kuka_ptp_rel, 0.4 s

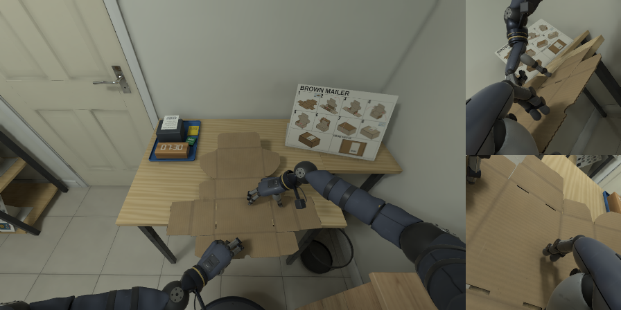R joints 40 35 -62 79 84 -54 -58, 503 -127 24, -1 0 -100, 14 99 0, 96, tips 15 -12 123, 24 106 124, 7 106 125, -10 40 66, -22 39 60. L joints 12 39 -83 105 -72 -31 101, 320 -2 9, 40 -39 -83, -59 59 -56, 50, tips 15 -14 125, 24 -79 126, 6 -79 125, -10 -40 66, -21 -39 60. Torso joints 787. Base. Head 0 48. Camera 129 0 717, 67 0 -74, 0 -100 0

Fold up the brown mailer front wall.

R: PTP_REL {A1 -1.00, A2 -2.23, A3 0.06, A4 -4.62, A5 0.50, A6 1.37, A7 -3.62}
L: PTP_REL {A1 0.32, A2 -0.08, A3 0.10, A4 -0.32, A5 0.35, A6 0.37, A7 0.19}
